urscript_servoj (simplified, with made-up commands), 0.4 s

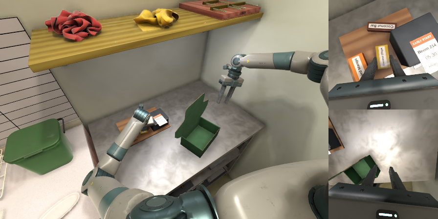R joints 101 31 -120 71 -57 73 -151, 694 -235 180, -17 20 -97, -2 -98 -20, 44. L joints 35 35 -39 101 31 -89 44, 674 287 28, 40 5 -91, 12 -99 0, 47. Torso joints 843. Base. Camera 50 233 809, 71 -10 -70, -15 -99 -1
right: servoj([1.7617, 0.5495, -2.0927, 1.2348, -0.9937, 1.2723, -2.6353])
right: rq_move(167)
left: servoj([0.6029, 0.6059, -0.6720, 1.7699, 0.5474, -1.5595, 0.7762])
left: rq_move(162)
set_torso([0.843])
set_base([0.000, 0.000, 0.0000])

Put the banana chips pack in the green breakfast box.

right: servoj([1.7622, 0.5501, -2.0929, 1.2364, -0.9940, 1.2717, -2.6345])
left: servoj([0.6256, 0.6317, -0.6415, 1.8500, 0.5842, -1.6526, 0.8084])
left: rq_move(168)
set_base([0.000, 0.000, -0.0001])
